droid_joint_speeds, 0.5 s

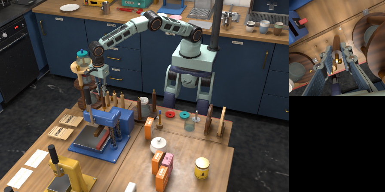R joints 29 57 -11 52 10 72 -30, 579 -372 155, 1 0 -100, -16 -99 0, 20. Torso joints 421. Base. Camera 1775 402 1172, -74 -31 -60, -37 93 -3

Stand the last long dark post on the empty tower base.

[0.02, -0.39, 0.40, 0.54, -0.34, -0.18, -1.66, 0.92, 0.000, 0.000, 0.000, 0.000]
